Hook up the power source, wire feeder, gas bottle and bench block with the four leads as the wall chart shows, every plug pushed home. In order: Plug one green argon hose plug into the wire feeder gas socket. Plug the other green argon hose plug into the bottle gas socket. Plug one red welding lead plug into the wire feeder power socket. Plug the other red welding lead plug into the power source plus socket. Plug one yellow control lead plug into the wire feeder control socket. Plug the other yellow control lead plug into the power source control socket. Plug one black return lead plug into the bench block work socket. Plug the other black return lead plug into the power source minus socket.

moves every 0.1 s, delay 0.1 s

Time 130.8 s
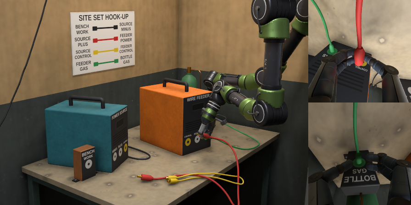C514 R580657823482598510441497420027t500477630i512522630m488522630e640587742 L561652706489592537434521428017t500517644i512483646m488483645e607599616

L516524519503512497500
L506518517502508498500
L499513513
L497507508501502500500
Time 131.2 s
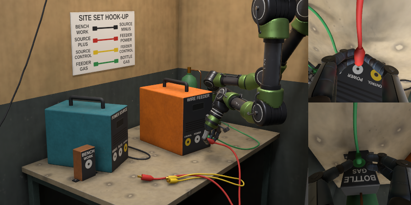C514 R580657823482598510441497420027t500477630i512522630m488522630e640587742 L566660713497591541426525438017t500517644i512483646m488483645e606599619

hold
L500500500
hold
hold
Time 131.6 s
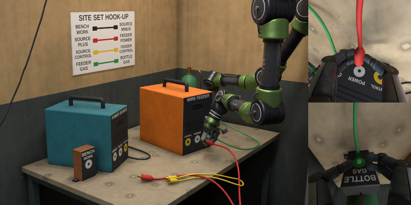C514 R580657823482598510441497420027t500477630i512522630m488522630e640587742 L565662715497591541425525439017t500517644i512483646m488483645e606599620

hold
L495499503500499500500
L491499507t500474487
L488499510
